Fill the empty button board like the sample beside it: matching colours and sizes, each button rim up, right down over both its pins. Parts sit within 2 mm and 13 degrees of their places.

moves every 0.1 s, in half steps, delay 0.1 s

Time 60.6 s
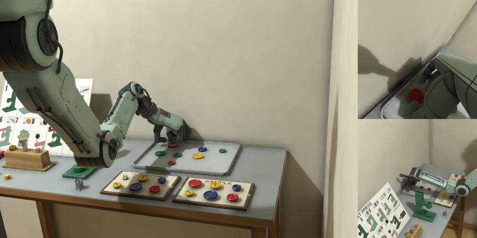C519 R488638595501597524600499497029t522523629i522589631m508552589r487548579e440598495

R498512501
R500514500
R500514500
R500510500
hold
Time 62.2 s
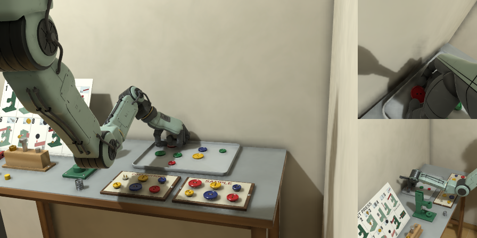C519 R487642596501597524600499497021t522527629i523582631m508552589r487549579e440599494

R498476497i501496499m500500496
R492470486500496500500t500505499i501495499m500500496r500500497
R483470470500490500500t500505498i501494498m500500496r500500497
R474474452500482500500t500504498i501495498m500500496r500500497
R464480435500478500500t500505498i501494498m500500496r500501497
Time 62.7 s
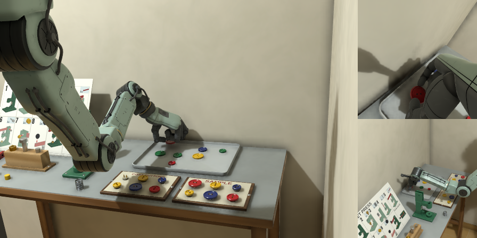C519 R485636592500597525600499501019t523529629i523581631m508552583r487549574e439601491

R456488421500474500500t500506498i501493498m500500496r500501497
R452496411498470501500i501492497r500501497
R449502408498468501500t500507497m500501497r500501497
R448502407500468500500
R448502407500468500500m500501498r500501498
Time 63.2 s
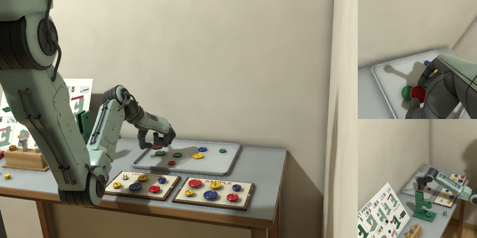C519 R473633570494597524596499527019t523529629i523581631m508553577r487550569e434613467

R449502408498466501500
R449502408498466501500
R449502408498468501500
R451506414498470501500
R457510425498474501500
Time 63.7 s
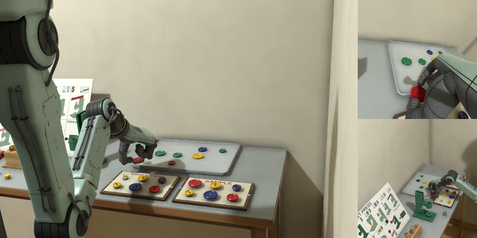C519 R459633545488597521584498555019t523529629i523582631m508554576r487551567e429619437

R467512442498480501500
R479512461498486501500
R489508478498492501500t500505498i501493497r500501500
Rt500503498i501495498
Rm500500502r500500501
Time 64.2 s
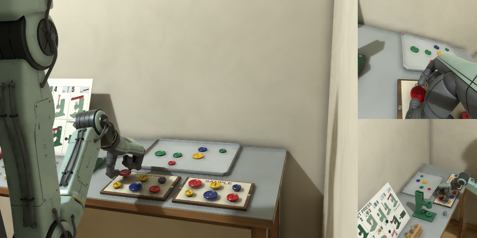C519 R451635530485597518573499568019t523529629i523581631m508554575r487551567e426618420

Rm500500503r500499502
Rr500499503
R500502500502502503500m500500502
R503504500508504507500
R502506499
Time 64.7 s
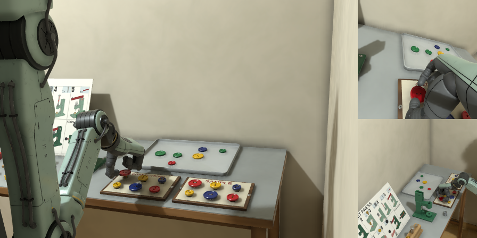C519 R450635530483597519573499568019t523529629i523582631m508554578r487551570e425618420

R500508500
R500510500
R500510500
R500508500
R500506500
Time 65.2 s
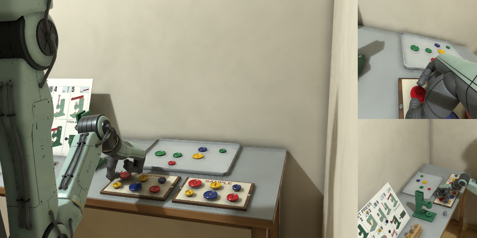C519 R451637531482596521574499567019t523529629i523582631m508554579r487551570e425618417

R500504500
hold
hold
R500502500t499501499i500497499
R500504500t500501500i500499500
R500502500t500499500i500501500
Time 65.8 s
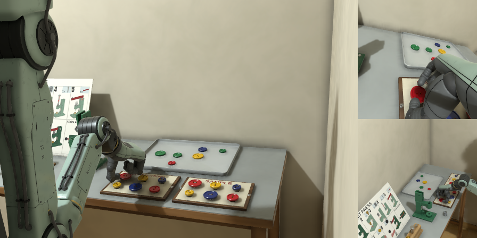C519 R451638531482596522574499567019t523529629i523582631m508554579r487551570e425618417

R500498500
R500486500t500498500i500502500
R502476499t500498500i500503500m500500501r500500501
R508472497t499495500i499506500m500499505r500499505
R515472494t498493502i498507501m500500507r500499506
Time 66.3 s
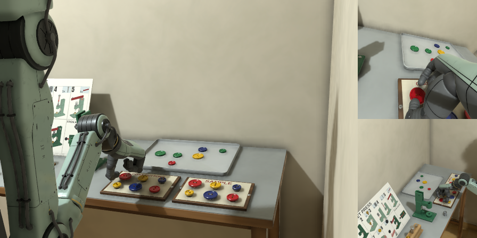C519 R451636530482596522574499567022t523527629i523584631m508554579r487551571e425618418

R530464487t499495501m500500507r500499506
R544454479m500500505r500499504
R558454474m500499503r500499503
R569458469m500499502
R575464467
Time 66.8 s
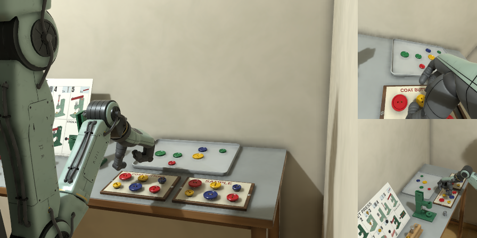C519 R461625526482596522574499567031t522521630i521591632m508553588r487549578e424618423

R577472466
R572480466
R565486469
R551492477
R534496485
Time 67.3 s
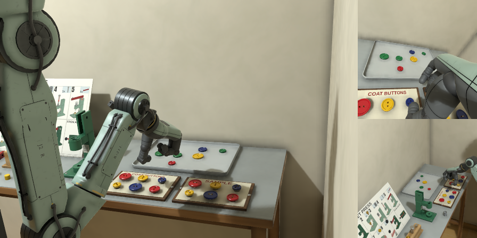C519 R481618517481596522574499567031t522521630i521591632m508552589r487549579e427619432

R515498494
R503498498
hold
R500500500
hold
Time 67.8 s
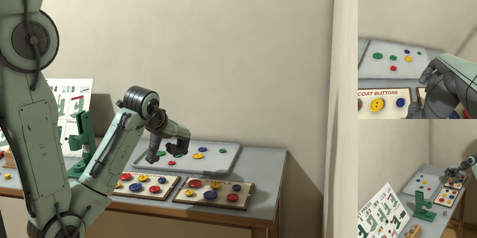C519 R485617514482596522574499567031t522521630i521591632m508552589r487549579e428619434

hold
hold
hold
hold
hold
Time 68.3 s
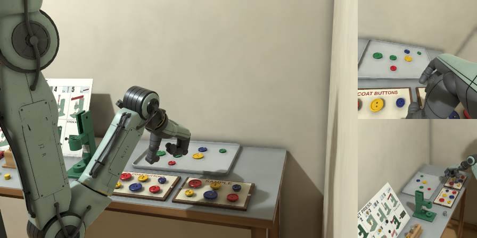C519 R485617515482596521574499567031t522521630i521591632m508552589r487549579e428619434

hold
hold
hold
hold
hold
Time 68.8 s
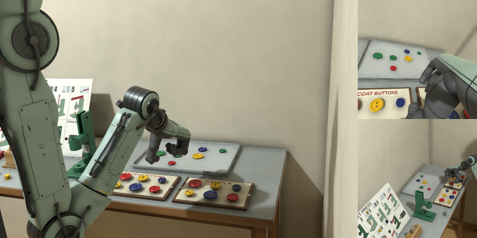C519 R485617515482596521574499567031t522521630i521591632m508552589r487549579e428619434

done
